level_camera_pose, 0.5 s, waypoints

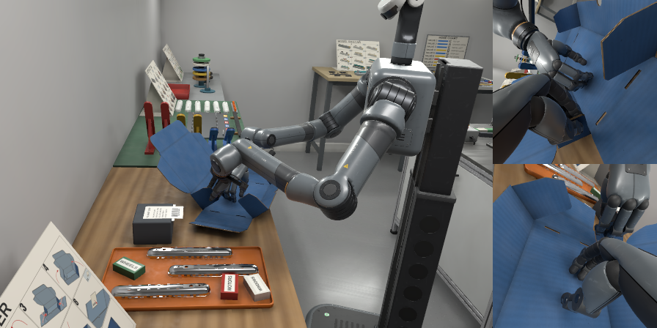R 2 674 1373, 0 100 0, -59 0 -81, 33, tips 18 24 123, 26 74 124, 6 74 124, -15 75 121. L -74 630 1268, -41 90 14, -30 1 -96, 0, tips 14 -38 123, 24 -52 124, 6 -52 123, -13 -52 121. Base. Camera 693, 2 37 93, 100 -5 0
R500669593500600500441500419033t500500500i500500500m500500500r500500500 L482658567459590514470501404000t500500500i500500500m500500500r500500500 B500500500

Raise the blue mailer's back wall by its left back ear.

R501672595501600501441501419036t499497500i500499500 L487665565472595510470501405000t507478491i499512495m500504498r500504499
